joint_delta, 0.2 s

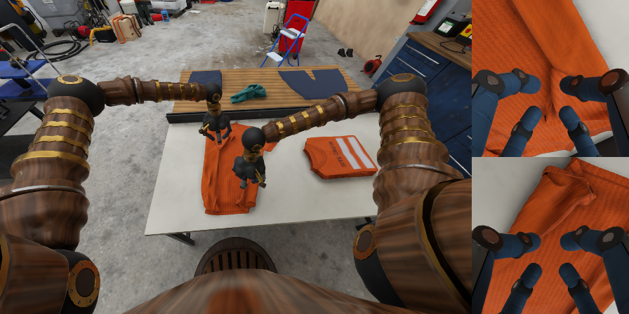R joints 38 92 -113 134 75 -72 35, 450 -93 137, 0 1 -100, 47 88 1, 40, tips 0 -30 179, 30 0 179, 0 30 179, -30 0 179. L joints 23 92 -109 89 92 -71 -17, 716 40 148, 1 0 -100, -12 99 0, 39, tips 0 29 179, 30 0 179, 0 -30 179, -30 0 179. Torso joints 402. Base. Head -5 55. Camera 110 -6 816, 57 -5 -82, -9 -100 0

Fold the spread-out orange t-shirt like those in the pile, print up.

R545517498476515516394499t500500500i500500500m500500500r500500500 L539505500568487501555501t500500500i500500500m500500500r500500500 B500500500 E499500
